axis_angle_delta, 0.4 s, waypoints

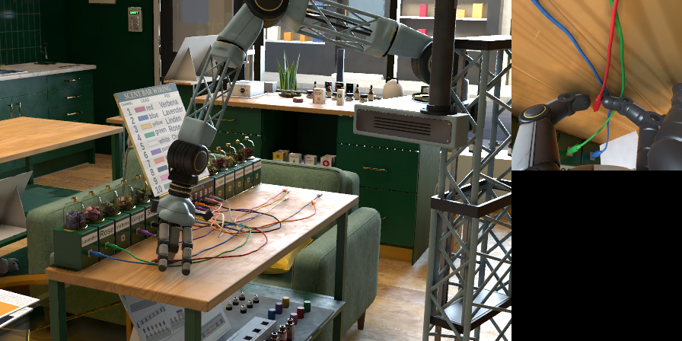R 460 648 886, 7 24 -97, -86 51 6, 17, tips 0 -22 158, 30 124 157, 0 19 160, -30 125 157. Base. Camera -1015 1937 1569, 65 -73 -22, -74 -67 2

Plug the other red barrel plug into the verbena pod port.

position: -0.3 0.2 -0.5; rotation: -0.01 -0.01 -1.00 6.6; gripper: 0.8; thumb: 0.0 0.4 0.0; index: 0.0 0.0 0.0; middle: 0.0 -0.5 0.0; ring: 0.0 0.0 0.0
base: 0.0 0.0 0.0
